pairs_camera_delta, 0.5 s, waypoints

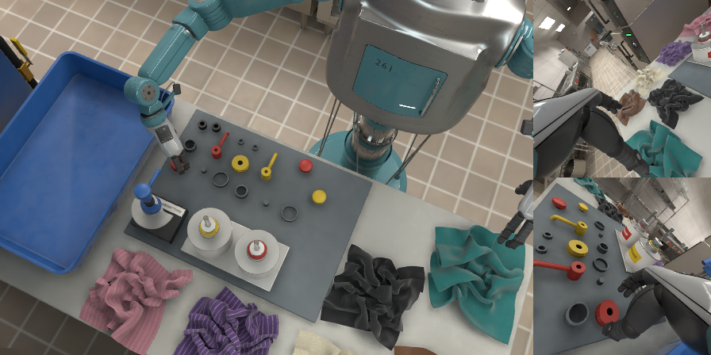R -244 -58 1355, 0 37 93, 44 83 -34, 62, tips 15 8 124, 24 85 125, 6 86 125. L 498 76 1000, 0 37 93, 43 -84 34, 96, tips 15 12 123, 21 -106 124, 4 -106 125. Base. Camera 2198, 0 -37 -93

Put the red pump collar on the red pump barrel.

R: position x=-2 y=+13 z=+31 rotation rx=+0.0 ry=-0.5 rz=+0.1 grip=-1 thumb thumb_x=+0 thumb_y=+0 thumb_z=+0 index index_x=+0 index_y=-1 index_z=+0 | L: position x=+0 y=+0 z=+0 | base forward=+0 left=+0 turn_left=+0.0
